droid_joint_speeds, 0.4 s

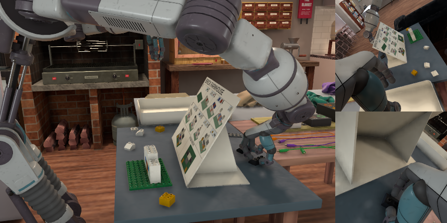R joints 97 54 -114 71 138 -59 -106, 669 -392 784, 0 0 -100, -16 99 0, 14, tips 25 33 133, 26 80 135, 8 54 92. L joints 80 68 -55 109 112 -78 -52, 581 297 1107, 0 0 -100, -1 100 0, 46, tips 21 -25 153, 33 -91 155, 9 -91 154. Torso joints 514. Base. Camera -4 -1130 1224, 40 88 -26, 91 -42 -2

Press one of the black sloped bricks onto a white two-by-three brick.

[0.01, 0.00, 0.00, 0.00, 0.00, 0.00, 0.01, 1.00, 0.000, 0.019, -0.004, 0.001, -0.016, -0.004, 0.003, 0.001, -0.008, 0.00, 0.00, 0.00, 0.00, 0.00, 0.00, 0.00, 0.61, 0.000, 0.000, 0.000, 0.000, 0.000, 0.000, 0.000, 0.000, 0.000, 0.000, 0.000, 0.000, 0.000]
